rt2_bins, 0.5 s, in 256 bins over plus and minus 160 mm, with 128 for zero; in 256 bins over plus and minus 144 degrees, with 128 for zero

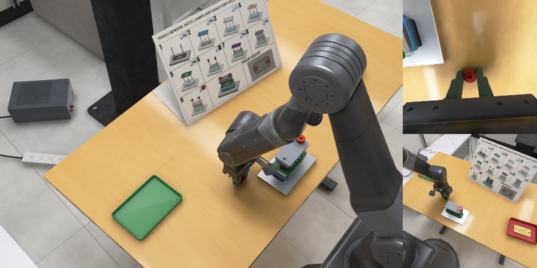R 479 7 796, 0 0 -100, -1 100 0, 24. Base. Camera 133 565 1863, 40 -45 -80, -75 -66 0

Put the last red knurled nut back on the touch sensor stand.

0 127 126 177 128 128 131 211 128 128 128
